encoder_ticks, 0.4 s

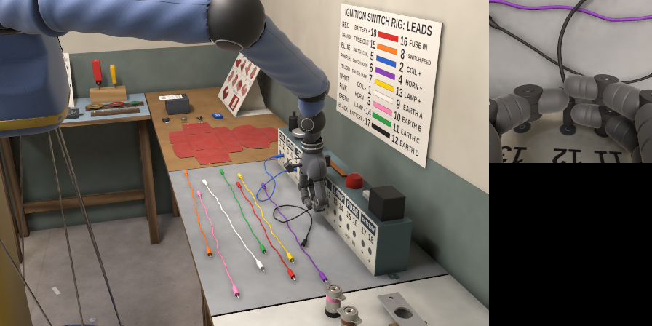R joints 90 39 -120 88 -58 -3 51, 820 -318 53, 6 -1 -100, 4 100 -1, 0, tips 0 -13 159, 15 3 159, -15 12 161. Torso joints 845. Base. Camera 274 -1563 737, 24 89 -37, 96 -27 -2
3067,2494,684,3048,1387,2019,2630,0,0,-13,159,15,3,159,-15,12,161,845,0,0,2048

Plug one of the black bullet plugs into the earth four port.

3066,2485,687,3027,1385,2029,2621,0,0,4,147,15,-9,151,-15,-5,152,845,0,0,2048
